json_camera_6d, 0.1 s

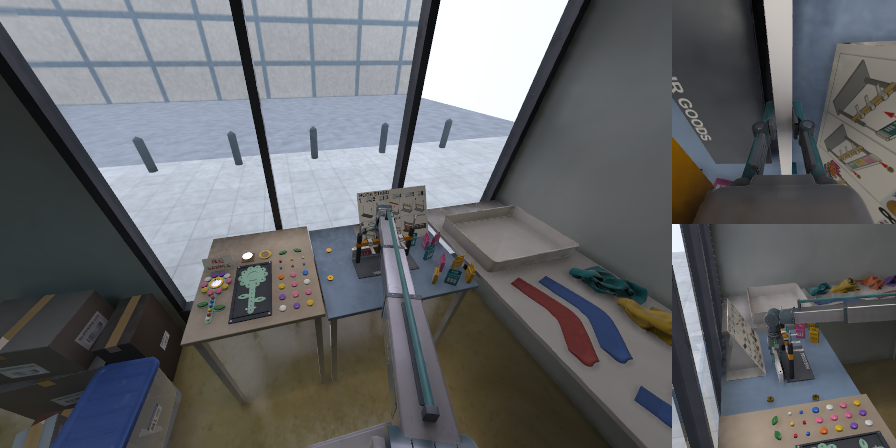R 230 123 1212, 0 80 59, -23 -58 78, 17. Base. Camera 823, 0 -80 -60
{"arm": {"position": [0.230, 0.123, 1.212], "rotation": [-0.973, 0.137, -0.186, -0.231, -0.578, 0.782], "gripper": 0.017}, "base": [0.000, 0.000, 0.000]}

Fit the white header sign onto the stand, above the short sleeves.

{"arm": {"position": [0.230, 0.117, 1.207], "rotation": [-0.973, 0.137, -0.186, -0.231, -0.579, 0.782], "gripper": 0.000}, "base": [0.000, 0.000, 0.000]}
